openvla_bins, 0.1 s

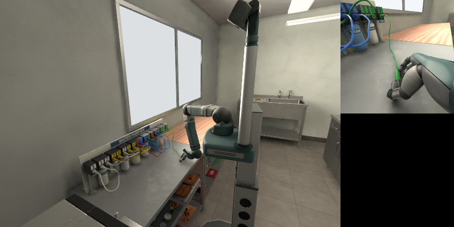R 88 414 1454, -68 64 34, 23 -25 94, 21, tips 17 21 106, 17 71 107, 6 43 71. Base. Camera 768, -4 -97 -25

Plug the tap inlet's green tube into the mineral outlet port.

128 124 127 128 128 128 56 128 128 128 128 128 128 128 128 128 128 128 128
